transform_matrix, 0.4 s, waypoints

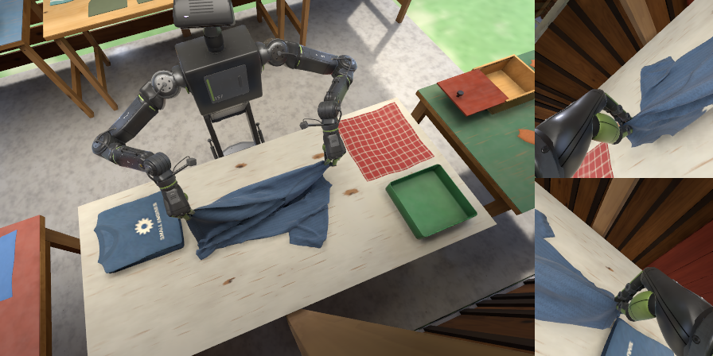R 485 -296 215, 7 1 -100, 100 4 7, 0, tips 14 39 124, 23 47 125, 6 49 125, -10 43 56, -22 42 51. L 461 285 160, 6 -1 -100, -99 9 -6, 0, tips 15 -35 125, 25 -49 125, 6 -51 125, -10 -43 56, -22 -42 51. Base. Camera 886 -105 1138, -42 12 -90, 36 93 -4
right matrix: -0.039 0.997 0.069 0.485 0.999 0.038 0.008 -0.296 0.005 0.069 -0.998 0.215; gripper: 0.000; thumb: 0.014 0.039 0.124; index: 0.023 0.047 0.125; middle: 0.006 0.049 0.125; ring: -0.010 0.043 0.056; little: -0.022 0.042 0.051
left matrix: -0.095 -0.993 0.064 0.461 -0.995 0.095 -0.006 0.285 0.000 -0.064 -0.998 0.160; gripper: 0.000; thumb: 0.015 -0.035 0.125; index: 0.025 -0.049 0.125; middle: 0.006 -0.051 0.125; ring: -0.010 -0.043 0.056; little: -0.022 -0.042 0.051
base: 0.000 0.000 0.000

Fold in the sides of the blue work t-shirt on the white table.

right matrix: -0.008 0.997 0.075 0.510 1.000 0.008 0.001 -0.300 0.000 0.075 -0.997 0.264; thumb: 0.021 0.078 0.103; index: 0.017 0.030 0.116; middle: 0.004 0.032 0.113; ring: -0.010 0.043 0.055; little: -0.021 0.041 0.051
left matrix: -0.052 -0.996 0.068 0.498 -0.999 0.053 0.000 0.291 -0.003 -0.068 -0.998 0.202; thumb: 0.020 -0.077 0.103; index: 0.017 -0.029 0.115; middle: 0.004 -0.033 0.114; ring: -0.011 -0.042 0.056
